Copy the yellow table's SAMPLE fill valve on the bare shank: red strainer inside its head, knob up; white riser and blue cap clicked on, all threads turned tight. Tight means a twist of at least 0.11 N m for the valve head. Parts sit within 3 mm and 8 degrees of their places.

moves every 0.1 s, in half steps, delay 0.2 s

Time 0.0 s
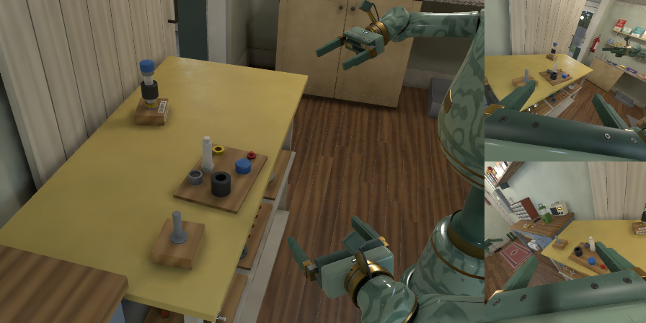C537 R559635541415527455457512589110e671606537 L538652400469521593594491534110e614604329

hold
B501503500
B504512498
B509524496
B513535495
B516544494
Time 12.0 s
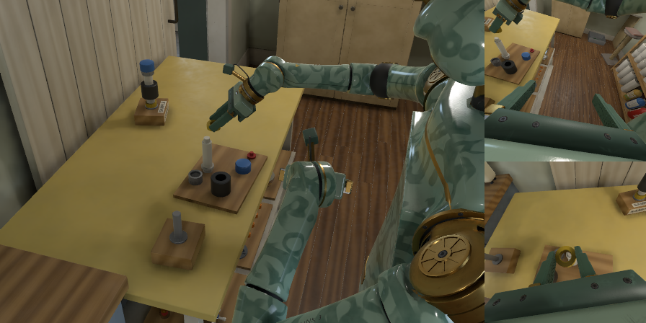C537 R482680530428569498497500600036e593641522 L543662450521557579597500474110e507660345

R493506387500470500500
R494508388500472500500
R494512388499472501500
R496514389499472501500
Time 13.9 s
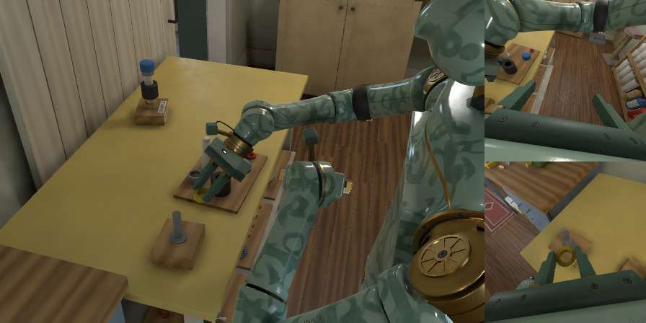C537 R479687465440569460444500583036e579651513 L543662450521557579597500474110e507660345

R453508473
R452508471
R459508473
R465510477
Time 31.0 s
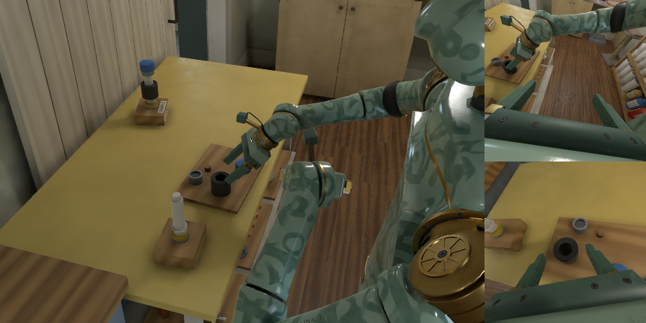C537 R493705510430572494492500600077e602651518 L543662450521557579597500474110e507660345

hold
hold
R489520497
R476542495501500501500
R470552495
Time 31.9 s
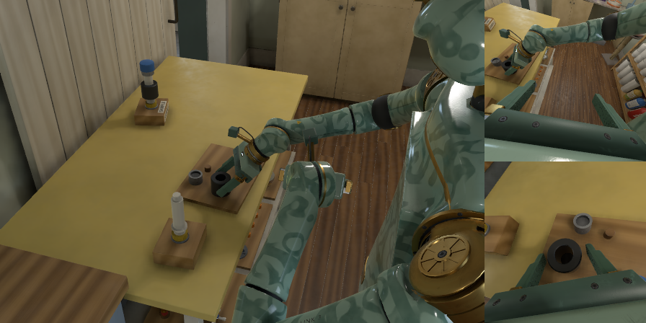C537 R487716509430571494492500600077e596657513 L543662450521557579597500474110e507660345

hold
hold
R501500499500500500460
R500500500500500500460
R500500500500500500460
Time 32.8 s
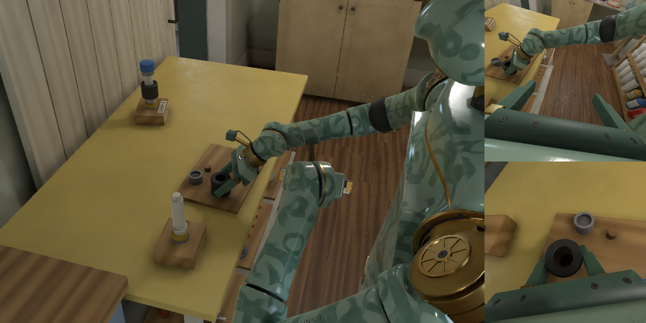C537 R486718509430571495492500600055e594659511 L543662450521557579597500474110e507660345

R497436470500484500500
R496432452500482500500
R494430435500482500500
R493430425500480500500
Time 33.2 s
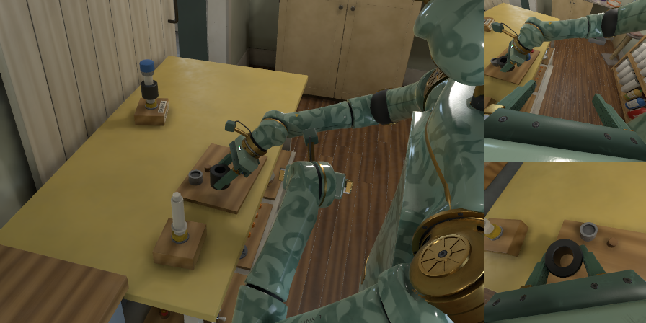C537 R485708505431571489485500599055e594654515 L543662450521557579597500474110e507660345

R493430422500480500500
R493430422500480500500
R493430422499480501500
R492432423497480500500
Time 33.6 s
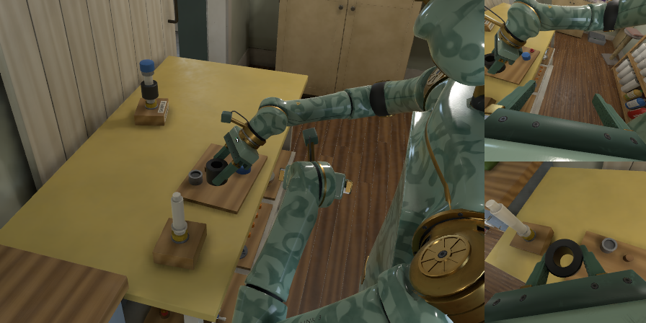C537 R484693491433571480471499596055e592650517 L543662450521557579597500474110e507660345

R493436428499480499500
R495442436500482500500
R496454449500486500500
R497468465500492500500
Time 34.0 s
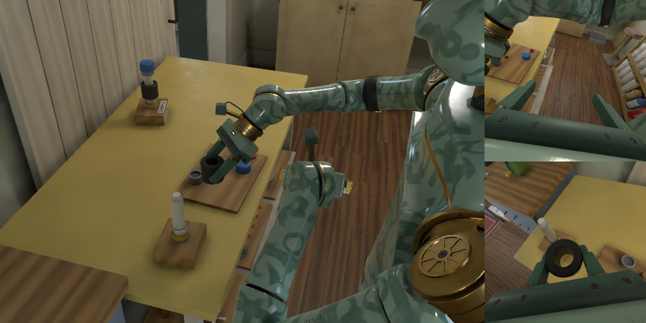C537 R483681477436571472460500591055e585647517 L543662450521557579597500474110e507660345

R498482480500494500500
R500492492
R500496497
R501498499
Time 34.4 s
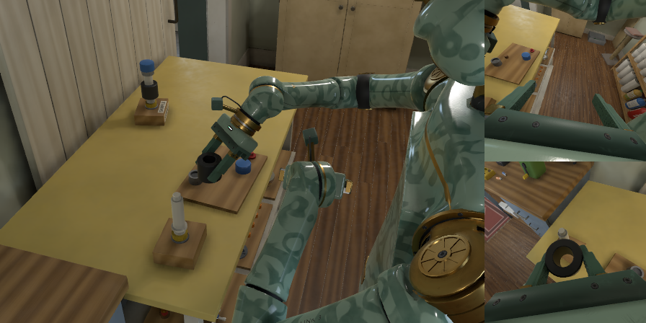C537 R482672467438571466451499587055e580645517 L543662450521557579597500474110e507660345

hold
hold
hold
R479502486
R457506474
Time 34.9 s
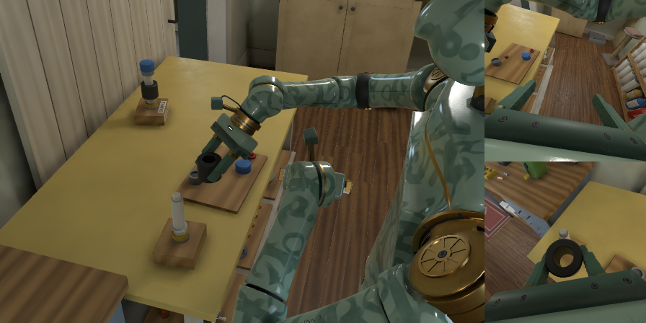C537 R482672466439571466451499587055e579645517 L543662450521557579597500474110e507660345

R443508465
R440508465
R447506467
R454508471
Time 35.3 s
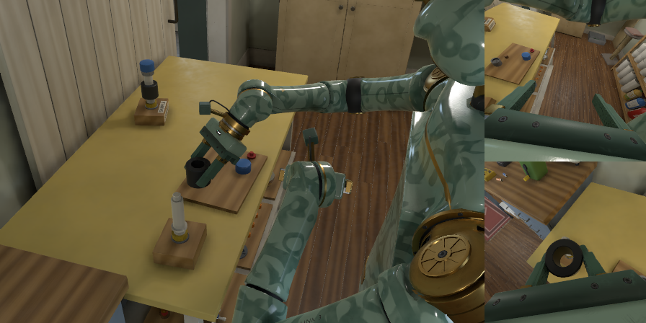C537 R474673462439571466451500587055e572647512 L543662450521557579597500474110e507660345

R470514482
R486520491
R497524497
R500524500
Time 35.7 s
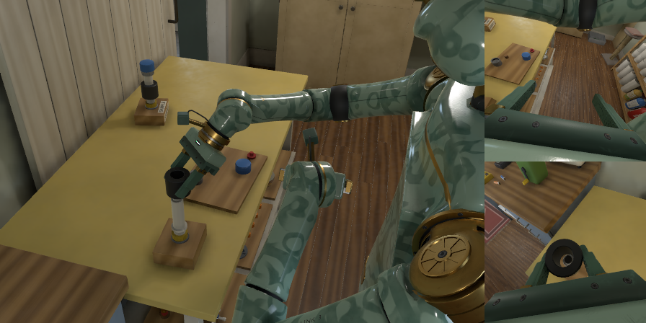C537 R465675456439571466451500587055e563648505 L543662450521557579597500474110e507660345

R500522500
R501516499
R501510499
hold
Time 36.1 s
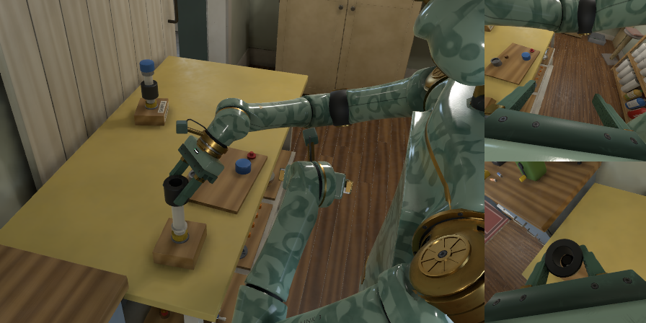C537 R464681456439571466451499587055e563651504 L543662450521557579597500474110e507660345

hold
hold
R503522500
R503546500
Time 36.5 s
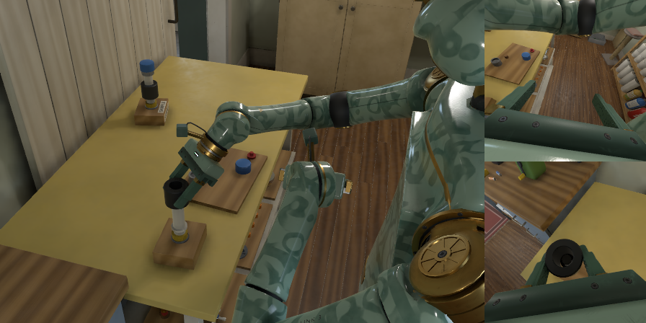C537 R464682456439571466451499587055e563651504 L543662450521557579597500474110e507660345

R501560499
R501562499
R501554499
R501542499
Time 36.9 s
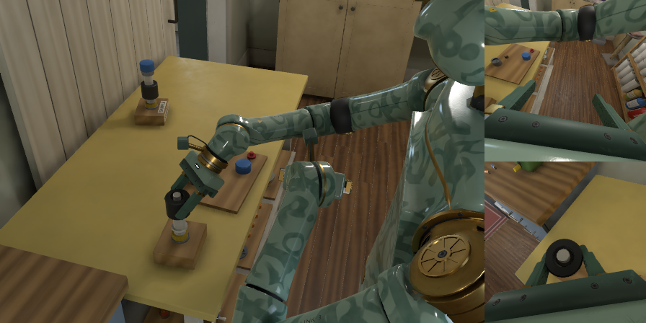C537 R464690456439571466451500587055e565654502 L543662450521557579597500474110e507660345

R503528500
R503518500
R501508499
hold
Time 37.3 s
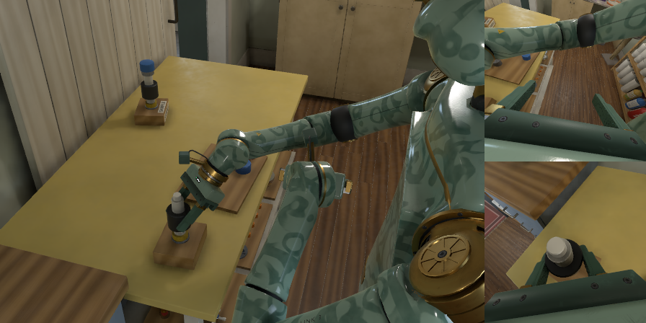C537 R464700456439571466451499587055e566658499 L543662450521557579597500474110e507660345

hold
R501502499500500500522
hold
hold
hold
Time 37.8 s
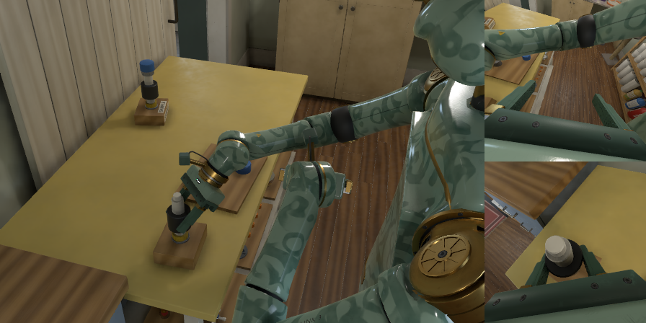C537 R464701456439571466451500587063e566659499 L543662450521557579597500474110e507660345

hold
R507492505
R514484509500502500500
R529472517500506500500
R541462527500508500500
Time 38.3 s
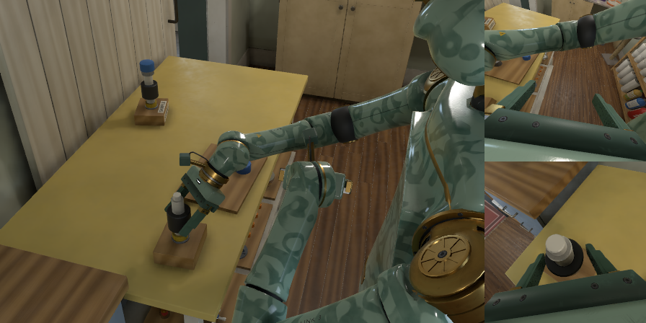C537 R465701456439571466451499587077e566658499 L543662450521557579597500474110e507660345

R546456550500510500500
R543460570499510501500
R528482589497512500500
R510504602500514500500
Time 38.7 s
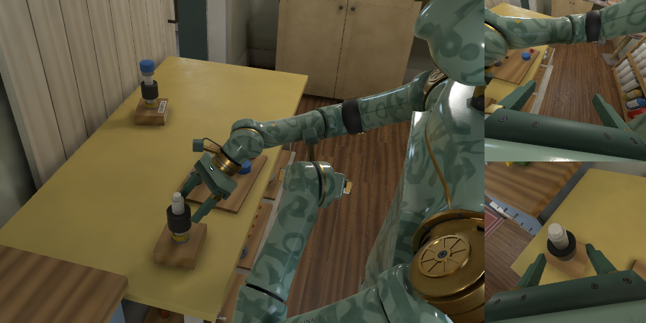C537 R472693462437571470456499590077e574656507 L543662450521557579597500474110e507660345

R502520608500516500500
R500530606500520500500
R500536606499522501500
R500538606499524501500
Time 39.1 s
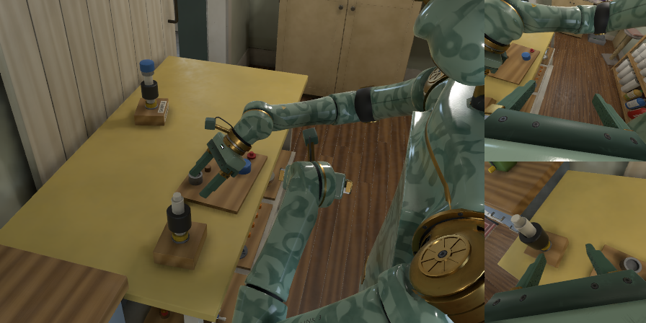C537 R476693483434571475465500594077e583652513 L543662450521557579597500474110e507660345

R502538602500524500500
R501536595501522501500
R500530579501518501500
R501522559501514501500
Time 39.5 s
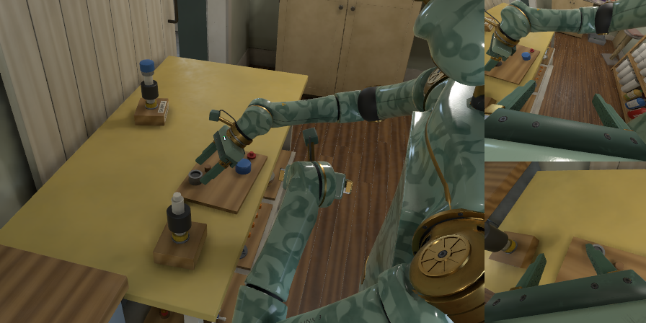C537 R476700503430570485479501598077e586653514 L543662450521557579597500474110e507660345

R500512538500508500500
R502508520500504500500
R500502508
hold
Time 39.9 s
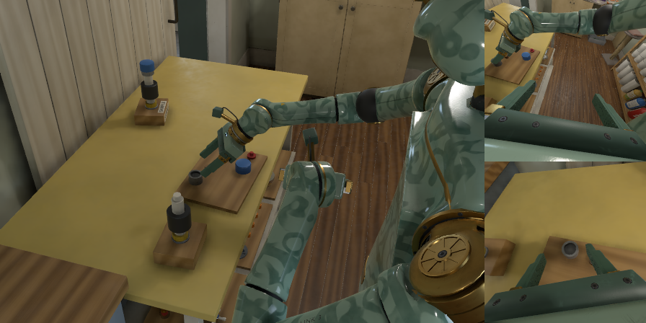C537 R476706519429570493491501600077e585654513 L543662450521557579597500474110e507660345

hold
hold
R489520497501500499475
R476540498
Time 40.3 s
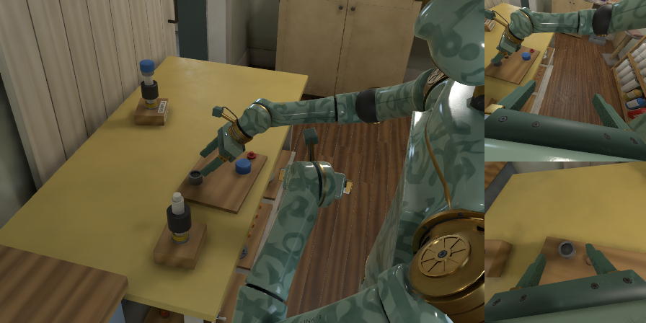C537 R476707520429570494492501600077e585654513 L543662450521557579597500474110e507660345

R469550496
R473546498
R482532498503502500500
R490516498
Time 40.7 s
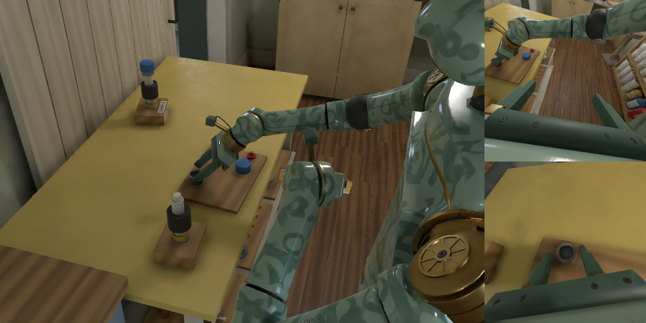C537 R471715520429570494492501600052e579656509 L543662450521557579597500474110e507660345

R497506500
R500502500
hold
hold
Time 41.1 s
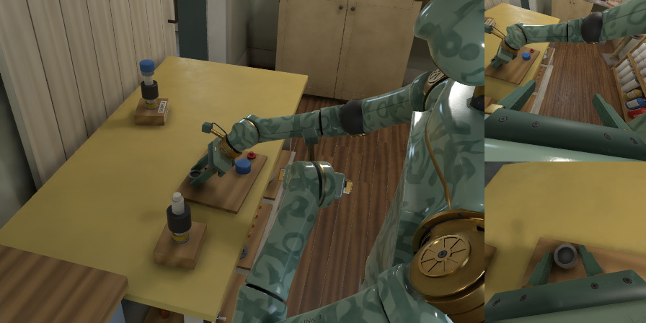C537 R469719520429570495493499600052e574658505 L543662450521557579597500474110e507660345

R500498500500500500460
R500498500500500500460
R501500499500500500460
hold
R501494499 L496500498
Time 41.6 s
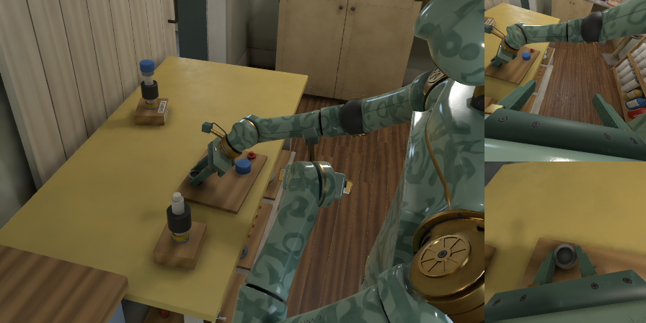C537 R469718520429570495493499600038e574658505 L543662450521557579597500474110e507660345

R500472497500496500500 L473510495500496500500
R499448490500492500500 L445520491503492500500
R504434469500488500500 L423530487503490500500
R509430445500484500500 L410536485503488500500
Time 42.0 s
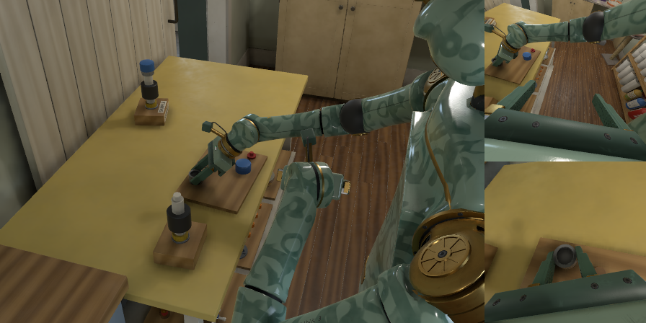C537 R469716519429570495492499600038e575657506 L541663450520557579597500475110e507660344

R511428427499482501500 L404538485504488499500
R510428414497482500500 L406540484504488499500
R512430407499482499500 L406542484503486500500
R512430407500482500500 L406542484503486500500
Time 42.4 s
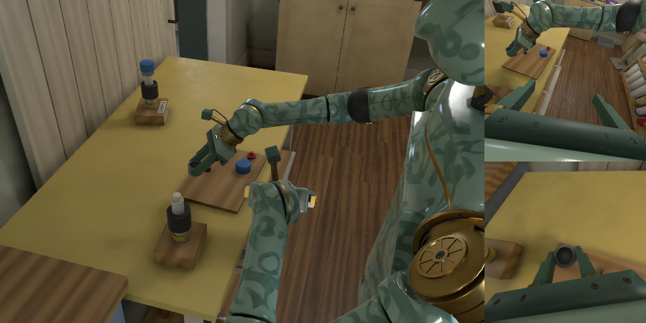C537 R470702509430570488482499598038e580653512 L522670447514555582599500483110e508662333

R512430407499482501500 L407542485504488502500
R513432406497482500500 L407544485504488502500
R515432404499480499500 L410546485503488500500
R515436404500478500500 L409546484503486500500
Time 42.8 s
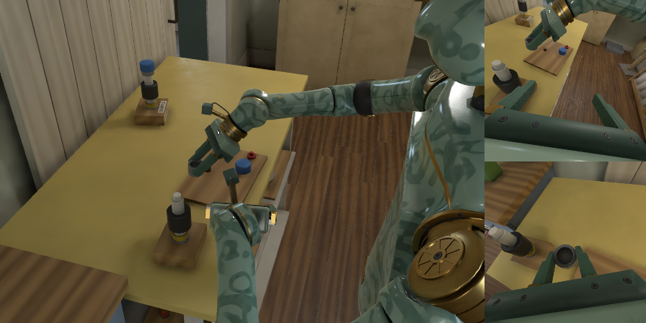C537 R473687490432570479470499595038e581649515 L502679444506553584600500492110e509662327

R512446413500480500500 L410548485503486500500
R510458425499482499500 L413548485503488500500
R508482449499488499500 L425540487503490500500
R505504470499494501500 L441532489503492500500
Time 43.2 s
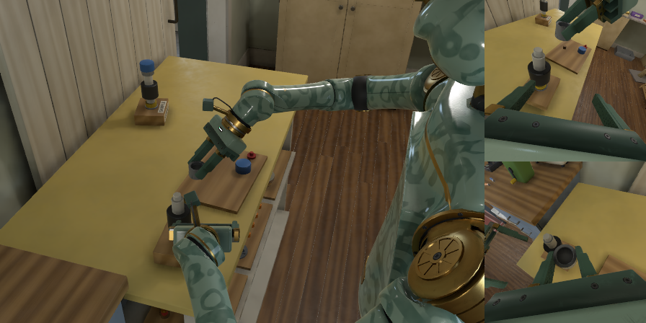C537 R476675471436570470457499590038e577646515 L482690441499552586600500501110e509662326

R503508486 L462520494501494501500
R502502496500498500500 L480510496
L494504500500498500500
hold
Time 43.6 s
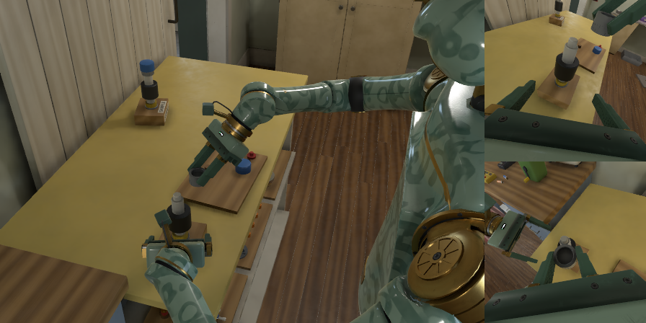C537 R477673463437570466452500587038e575646514 L470697438495550586600500507110e509663329

L500500500
hold
hold
hold
R481504488
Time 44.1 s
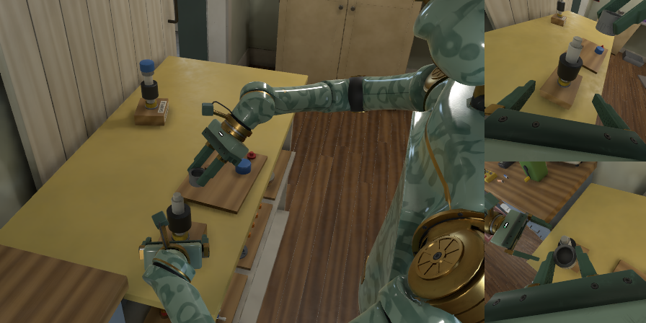C537 R477673463438570465451500587038e575646514 L468698438493550586600500508110e509663329

R461508476
R452508471
R454508474
R470512482
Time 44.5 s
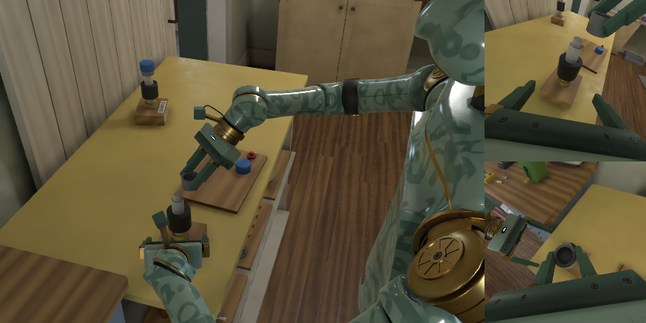C537 R471675460438570465451500587038e571647511 L468698438493550586600500508110e509663329

R486518491 L503498500
R494520497
R499516499
R501508499
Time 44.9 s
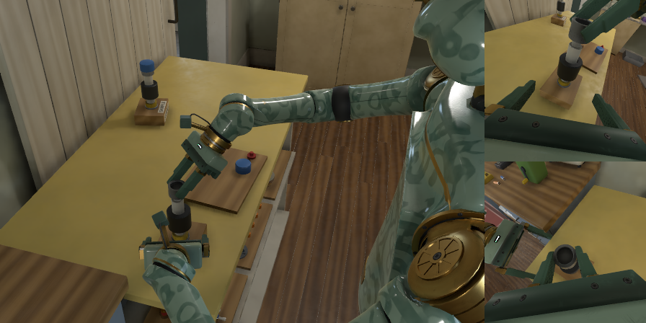C537 R466678457438570465451500587038e564648507 L468698438493550586600500508110e509663329

hold
hold
R503504500500500500526 L500500500500500500462
hold
R500502500
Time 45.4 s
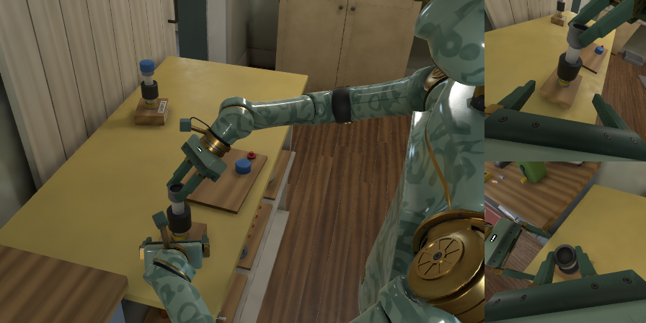C537 R465679457438570465451499587038e565649506 L468698438493550586600500508110e509663329

hold
R501500499503500492500 L501504510
R503504500509500481500 L499516528
R501506501515500472500 L497528544
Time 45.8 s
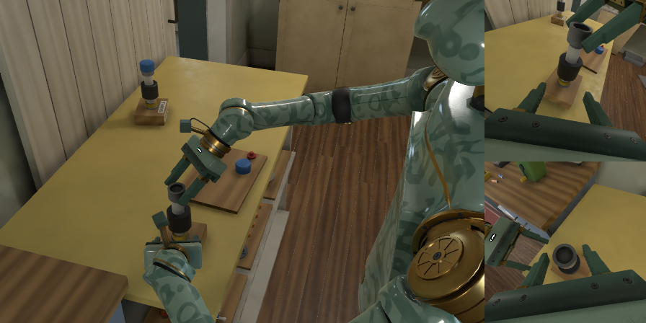C537 R465680457438570465451499587064e565650506 L468698438493550586600500508072e509663329

R501508501518500470500 L498532551
R504506499518500470500 L498532551
R506504500518500470500 L497532549
R504504502517500468500 L498530542
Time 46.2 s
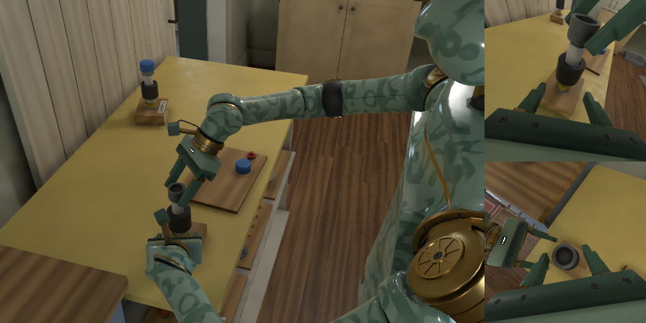C537 R465682457451583473451500587064e557643504 L468703447494550586600499507072e510664339

R504506502518500467500 L497526530
R506504500520500468500 L498524515
R506502500518500470500 L500524506
R504502502518500470500 L501522501
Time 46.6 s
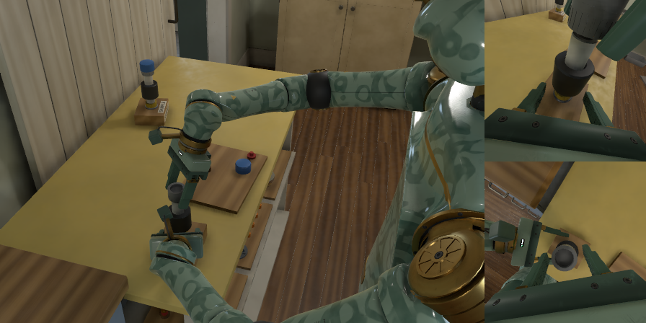C537 R466683457472595484451500587064e546634498 L467710456494550586600499507072e511664351

R504502502518500470500 L500518500501500501500
R503500500514500476500 L500512500
L502512496
R500500500503500497500
